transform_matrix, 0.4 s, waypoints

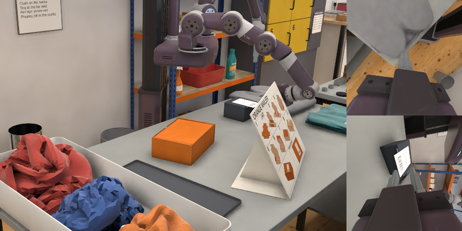R 388 -115 109, -81 44 -40, -35 18 92, 32. L 337 333 187, -1 -34 -94, -100 0 1, 0. Base. Camera 302 -2099 731, -15 93 -34, 98 17 3
right matrix: -0.476 -0.352 -0.806 0.388 -0.879 0.185 0.439 -0.115 -0.005 0.918 -0.397 0.109; gripper: 0.032
left matrix: 0.005 -1.000 -0.009 0.337 -0.939 -0.002 -0.345 0.333 0.345 0.010 -0.939 0.187; gripper: 0.000
base: 0.000 0.000 0.000

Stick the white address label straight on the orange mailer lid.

right matrix: -0.468 -0.350 -0.811 0.370 -0.884 0.181 0.432 -0.113 -0.004 0.919 -0.394 0.085
